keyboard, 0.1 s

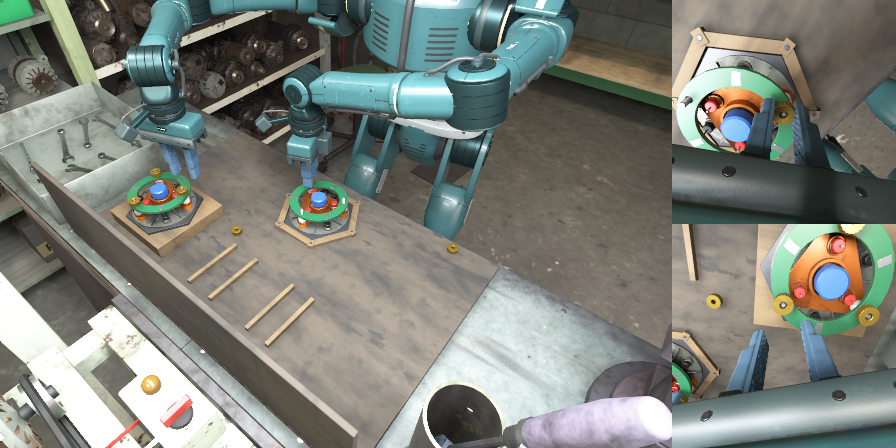R -295 513 655, 0 100 0, -95 0 31, 33. L -56 572 702, 0 100 1, 28 -1 96, 18. Base. Camera 650, 0 71 70, 100 0 0

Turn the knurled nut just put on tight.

L> x18
